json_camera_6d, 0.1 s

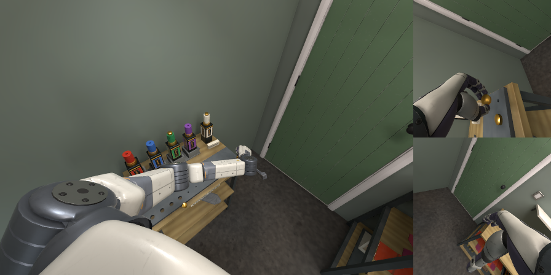R 586 271 256, 0 72 69, 53 -59 61, 96, tips 15 -12 123, 21 106 124, 4 106 125, -13 107 122, -28 104 102. L 188 116 863, -32 31 90, -52 73 -44, 19, tips 15 -29 125, 24 -65 126, 6 -60 125, -10 -41 61, -22 -40 55. Base. Head 32 44. Camera 765, 0 -72 -69
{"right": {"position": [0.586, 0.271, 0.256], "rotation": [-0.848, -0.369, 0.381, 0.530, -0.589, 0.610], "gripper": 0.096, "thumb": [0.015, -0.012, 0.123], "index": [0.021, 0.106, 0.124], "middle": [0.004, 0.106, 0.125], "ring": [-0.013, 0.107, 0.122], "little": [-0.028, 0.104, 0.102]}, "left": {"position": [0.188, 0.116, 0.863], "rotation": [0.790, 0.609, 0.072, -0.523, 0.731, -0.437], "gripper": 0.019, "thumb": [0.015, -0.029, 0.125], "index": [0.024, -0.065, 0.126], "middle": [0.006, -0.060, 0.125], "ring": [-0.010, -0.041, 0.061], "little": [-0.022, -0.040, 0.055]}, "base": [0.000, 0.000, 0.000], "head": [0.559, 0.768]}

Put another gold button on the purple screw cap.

{"right": {"position": [0.586, 0.270, 0.257], "rotation": [-0.848, -0.368, 0.382, 0.530, -0.589, 0.610], "gripper": 0.096, "thumb": [0.015, -0.012, 0.123], "index": [0.021, 0.106, 0.124], "middle": [0.004, 0.106, 0.125], "ring": [-0.013, 0.107, 0.122], "little": [-0.028, 0.104, 0.102]}, "left": {"position": [0.147, 0.084, 0.848], "rotation": [0.783, 0.622, -0.015, -0.560, 0.694, -0.453], "gripper": 0.004, "thumb": [0.016, -0.034, 0.123], "index": [0.024, -0.061, 0.125], "middle": [0.006, -0.059, 0.125], "ring": [-0.010, -0.041, 0.061], "little": [-0.021, -0.040, 0.055]}, "base": [0.000, 0.000, 0.000], "head": [0.558, 0.768]}
